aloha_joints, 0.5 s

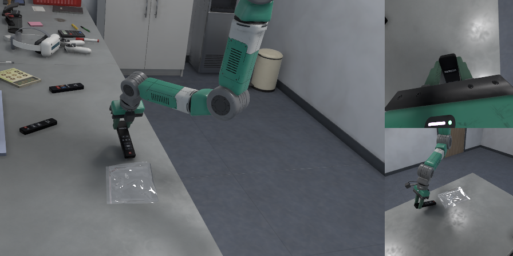R joints 9 -4 43 88 -13 -64 -144, 224 -390 828, 5 -44 -90, -99 -11 0, 38. Torso joints 376. Base. Camera 580 1089 1612, -35 -82 -45, -93 33 14
[0.149, -0.066, 0.742, 1.543, -0.220, -1.111, -2.506, 0.35, 0.376, 0.000, 0.000, 0.000]

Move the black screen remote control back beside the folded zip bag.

[0.342, 0.216, 0.886, 1.300, -0.265, -1.106, -2.853, 0.26, 0.376, 0.000, 0.000, 0.000]
